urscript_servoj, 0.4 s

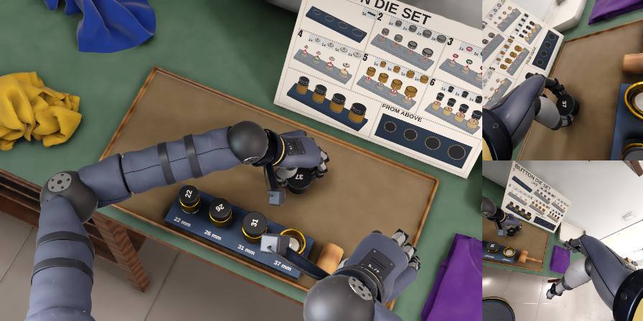R joints 128 19 -80 102 -87 100 -96, 433 5 396, 0 0 -100, 100 0 0, 96, tips 15 -12 123, 21 106 124, 4 106 125, -13 107 122, -28 104 102. L joints 60 48 -60 90 67 -60 6, 622 229 45, 0 0 -100, -87 50 0, 45, tips 15 -16 124, 24 -76 125, 6 -76 125, -10 -41 64, -21 -39 58. Torso joints 619. Camera 147 -38 1321, 31 27 -91, 65 -76 0
servoj([2.2291, 0.3253, -1.3961, 1.7886, -1.5198, 1.7428, -1.6730]) # right
rq_move(0) # right
set_thumb([0.015, -0.012, 0.123]) # right
set_index([0.021, 0.106, 0.124]) # right
set_middle([0.004, 0.106, 0.125]) # right
set_ring([-0.013, 0.107, 0.122]) # right
set_little([-0.028, 0.104, 0.102]) # right
servoj([1.0518, 0.8388, -1.0508, 1.5693, 1.1633, -1.0429, 0.1121]) # left
rq_move(135) # left
set_thumb([0.015, -0.016, 0.124]) # left
set_index([0.024, -0.076, 0.125]) # left
set_middle([0.006, -0.076, 0.125]) # left
set_ring([-0.010, -0.041, 0.064]) # left
set_little([-0.021, -0.039, 0.058]) # left
set_torso([0.619])

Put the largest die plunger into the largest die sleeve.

servoj([2.2296, 0.3261, -1.3956, 1.7899, -1.5193, 1.7431, -1.6723]) # right
servoj([1.1017, 0.8617, -1.0260, 1.6634, 1.1741, -1.1341, 0.1803]) # left
rq_move(176) # left
set_thumb([0.016, -0.031, 0.122]) # left
set_index([0.023, -0.068, 0.124]) # left
set_middle([0.006, -0.068, 0.123]) # left
set_ring([-0.010, -0.041, 0.061]) # left
set_little([-0.020, -0.040, 0.055]) # left
